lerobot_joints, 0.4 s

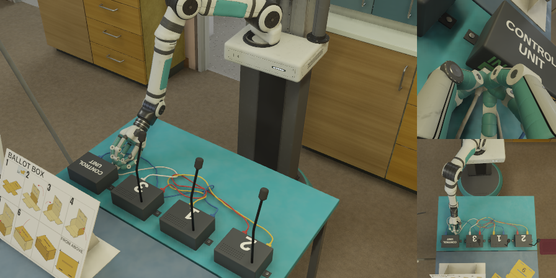R joints 28 64 102 -30 -46 116, 694 -234 818, 85 -5 -52, -21 -94 -26, 6, tips 0 -10 142, 6 -2 140, 5 7 141, -4 13 144, -18 -10 143. Torso joints 741. Base. Camera 1690 801 2053, -65 -42 -63, -54 84 -1
{"j1.pos": 27.9, "j2.pos": 63.5, "j3.pos": 101.7, "j4.pos": -30.1, "j5.pos": -45.7, "j6.pos": 116.3, "grip.pos": 4, "thumb_x.pos": 0.0, "thumb_y.pos": -9.9, "thumb_z.pos": 142.0, "index_x.pos": 6.4, "index_y.pos": -2.4, "index_z.pos": 140.3, "middle_x.pos": 5.3, "middle_y.pos": 7.4, "middle_z.pos": 141.3, "ring_x.pos": -3.9, "ring_y.pos": 12.9, "ring_z.pos": 144.0, "little_x.pos": -17.8, "little_y.pos": -10.2, "little_z.pos": 143.2, "t1.pos": 740.9, "forward.pos": 0.0, "left.pos": 0.0, "turn_left.pos": 0.0}

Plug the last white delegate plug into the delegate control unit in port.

{"j1.pos": 27.3, "j2.pos": 64.3, "j3.pos": 99.3, "j4.pos": -30.1, "j5.pos": -44.0, "j6.pos": 117.2, "grip.pos": 13, "thumb_x.pos": 0.0, "thumb_y.pos": 11.4, "thumb_z.pos": 125.3, "index_x.pos": -19.4, "index_y.pos": 6.7, "index_z.pos": 115.4, "middle_x.pos": -12.3, "middle_y.pos": -17.5, "middle_z.pos": 115.2, "ring_x.pos": 13.4, "ring_y.pos": -18.5, "ring_z.pos": 112.2, "little_x.pos": 12.9, "little_y.pos": 5.2, "little_z.pos": 116.5, "t1.pos": 740.7, "forward.pos": -0.3, "left.pos": 0.1, "turn_left.pos": 0.0}
